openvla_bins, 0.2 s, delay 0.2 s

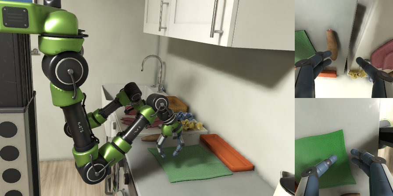R 93 236 1069, -7 96 27, -98 -2 -17, 33, tips 0 -26 146, 12 25 146, -12 25 146. L -6 139 1411, 38 86 35, -23 -28 93, 60, tips 0 39 145, 12 -38 147, -12 -38 147. Base. Camera 1466, 7 -96 -27

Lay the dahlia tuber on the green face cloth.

128 128 128 128 128 128 68 128 128 128 128 128 128 128 128 128 128 128 128 128 128 128 122 128 128 128 128 128 128 128 128 128 129 126 128
